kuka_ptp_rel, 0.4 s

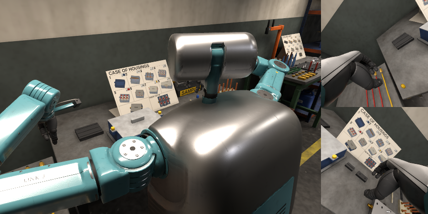R joints 118 73 -85 126 78 -82 54, 469 -301 1067, 0 0 -100, 100 0 0, 50, tips 16 14 124, 21 79 125, 4 79 125. L joints 112 85 -80 130 75 -85 55, 441 369 1052, 0 -1 -100, -98 -20 1, 26, tips 15 -26 124, 21 -67 125, 4 -67 125. Torso joints 249. Base. Camera -226 375 1463, 73 -50 -47, -57 -82 0

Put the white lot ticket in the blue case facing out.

END
